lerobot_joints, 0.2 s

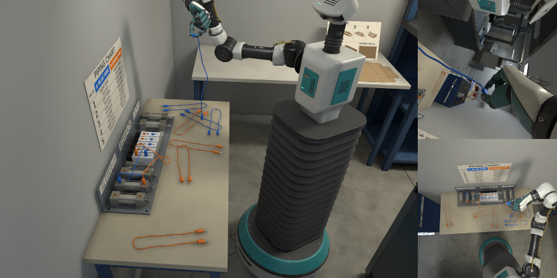R joints 72 51 89 124 -108 -92, 454 -303 1407, 68 56 -47, -63 77 0, 1, tips 15 35 124, 16 58 125, 6 46 62, -10 43 56, -22 42 51. Torso joints 399. Base. Camera 985 859 1864, -36 -70 -61, -89 45 2
{"j1.pos": 72.1, "j2.pos": 51.1, "j3.pos": 89.5, "j4.pos": 124.1, "j5.pos": -108.1, "j6.pos": -92.1, "grip.pos": 1, "thumb_x.pos": 15.3, "thumb_y.pos": 35.5, "thumb_z.pos": 123.7, "index_x.pos": 15.8, "index_y.pos": 57.7, "index_z.pos": 125.0, "middle_x.pos": 6.1, "middle_y.pos": 45.6, "middle_z.pos": 62.3, "ring_x.pos": -10.5, "ring_y.pos": 43.3, "ring_z.pos": 55.6, "little_x.pos": -21.7, "little_y.pos": 41.7, "little_z.pos": 51.0, "t1.pos": 399.3, "forward.pos": 0.0, "left.pos": 0.0, "turn_left.pos": 0.0}

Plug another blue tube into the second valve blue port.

{"j1.pos": 72.1, "j2.pos": 51.1, "j3.pos": 89.4, "j4.pos": 124.0, "j5.pos": -108.2, "j6.pos": -92.1, "grip.pos": 0, "thumb_x.pos": 18.1, "thumb_y.pos": 59.9, "thumb_z.pos": 113.2, "index_x.pos": 20.8, "index_y.pos": 33.7, "index_z.pos": 114.1, "middle_x.pos": 6.0, "middle_y.pos": 45.0, "middle_z.pos": 63.0, "ring_x.pos": -10.2, "ring_y.pos": 42.9, "ring_z.pos": 55.7, "little_x.pos": -21.2, "little_y.pos": 41.6, "little_z.pos": 51.0, "t1.pos": 399.3, "forward.pos": -0.1, "left.pos": 0.1, "turn_left.pos": 0.0}
